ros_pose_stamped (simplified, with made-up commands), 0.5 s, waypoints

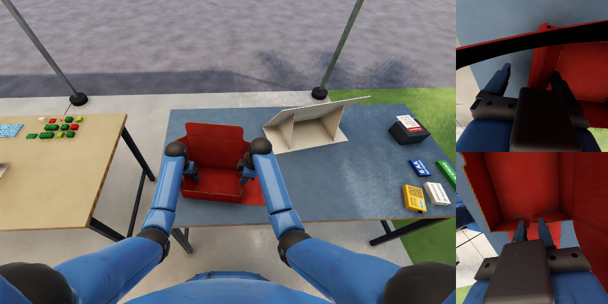R 528 -65 862, 3 20 -98, 99 -10 1, 26. L 552 184 817, 7 -1 -100, -11 -99 0, 86. Base. Head 0 54. Camera 101 0 1634, 59 0 -81, 0 -100 0
right_pose: {position: {x: 0.5281, y: -0.0652, z: 0.8620}, orientation: {x: -0.737, y: -0.667, z: -0.081, w: 0.065}}
right_gripper: {position: 0.0265}
left_pose: {position: {x: 0.5522, y: 0.1840, z: 0.8173}, orientation: {x: 0.998, y: -0.056, z: 0.036, w: 0.003}}
left_gripper: {position: 0.0859}
base: {forward: 0.0000, left: 0.0000, turn_left: 0.000}
head: {pan: -0.001, tilt: 0.943}

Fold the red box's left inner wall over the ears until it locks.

right_pose: {position: {x: 0.5277, y: -0.0655, z: 0.8567}, orientation: {x: -0.738, y: -0.667, z: -0.079, w: 0.067}}
right_gripper: {position: 0.0280}
left_pose: {position: {x: 0.5541, y: 0.1710, z: 0.8473}, orientation: {x: 0.987, y: -0.081, z: 0.026, w: -0.133}}
left_gripper: {position: 0.0940}
head: {pan: 0.001, tilt: 0.943}
